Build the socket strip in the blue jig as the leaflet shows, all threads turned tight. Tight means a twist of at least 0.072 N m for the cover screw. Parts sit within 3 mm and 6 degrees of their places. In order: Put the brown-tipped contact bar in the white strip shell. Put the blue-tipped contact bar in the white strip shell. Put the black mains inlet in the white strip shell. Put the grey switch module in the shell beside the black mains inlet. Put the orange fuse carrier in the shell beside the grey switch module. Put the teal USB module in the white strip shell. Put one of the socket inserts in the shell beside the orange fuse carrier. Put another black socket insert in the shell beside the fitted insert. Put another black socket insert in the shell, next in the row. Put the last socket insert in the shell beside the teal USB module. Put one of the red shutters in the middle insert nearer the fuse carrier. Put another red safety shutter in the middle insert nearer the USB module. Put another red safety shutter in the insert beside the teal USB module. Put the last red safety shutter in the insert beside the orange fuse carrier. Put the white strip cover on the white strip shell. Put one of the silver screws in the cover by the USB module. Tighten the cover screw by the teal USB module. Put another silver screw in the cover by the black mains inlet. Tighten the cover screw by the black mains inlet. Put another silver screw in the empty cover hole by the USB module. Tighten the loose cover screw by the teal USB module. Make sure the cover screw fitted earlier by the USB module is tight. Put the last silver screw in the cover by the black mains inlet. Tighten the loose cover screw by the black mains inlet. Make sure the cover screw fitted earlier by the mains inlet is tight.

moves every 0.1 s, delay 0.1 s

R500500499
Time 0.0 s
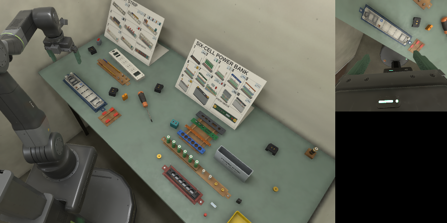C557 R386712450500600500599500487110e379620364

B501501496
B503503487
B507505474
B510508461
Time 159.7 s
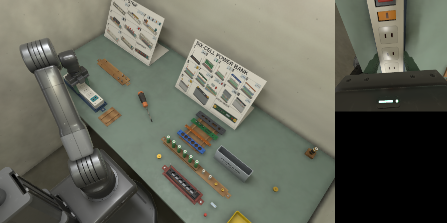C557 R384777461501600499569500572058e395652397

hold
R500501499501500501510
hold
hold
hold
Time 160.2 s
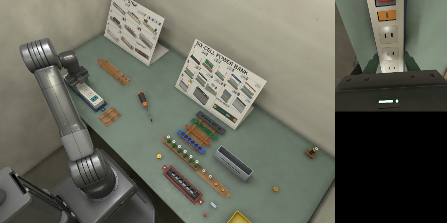C557 R384778460500600500569500572068e395652397

R501497499
R501493499
R500488500
R500483500
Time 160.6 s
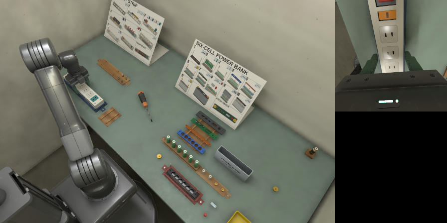C557 R384776460500600500569500572068e396652397

R502478500500498500460
R506472502500493500460
R514470506500487500460
R526475512500483500460
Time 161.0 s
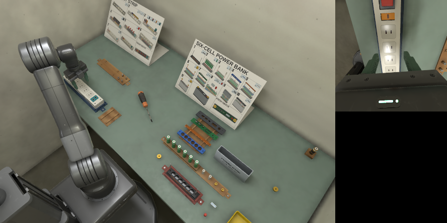C557 R385768461500600500566500575062e398647393

R535483517500482500477
R539492519500482500500
R540499520500482499500
R541505520500481499500
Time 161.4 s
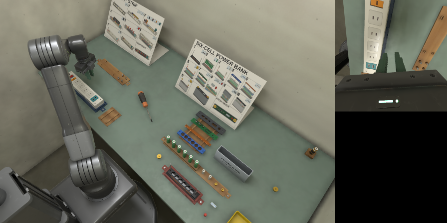C557 R398760468499600500544500590017e406646394

R541508520500481500500
R540511520500482500500
R539514519501482500500
R537516518501482500500
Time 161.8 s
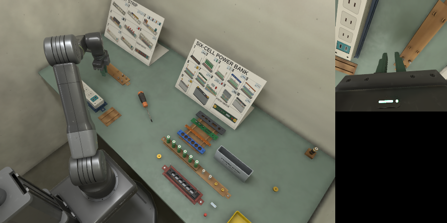C557 R417764478500600499515501599017e414651402

R533517516501483500500
R525517512500486499500
R516515506500491499500
R506512502501496500500
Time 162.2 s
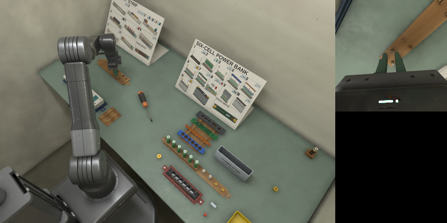C557 R430772484500600499492501600017e420658409

R502508500501499500500
hold
hold
hold
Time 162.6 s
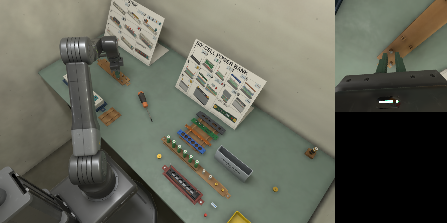C557 R431775485500600500490500600017e421660411

R499506498
R499513499
R499513499
R500508499
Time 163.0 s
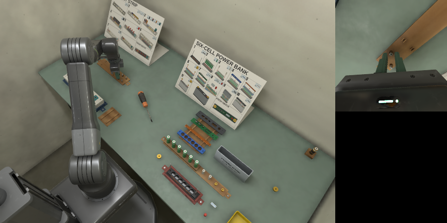C557 R431778485500600500490500600017e421662412

hold
R500501499
R500500499500500500482
hold
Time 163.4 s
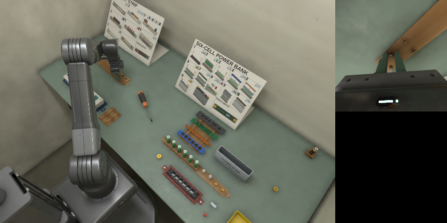C557 R431780485500600500490500600017e421663413

hold
hold
hold
hold
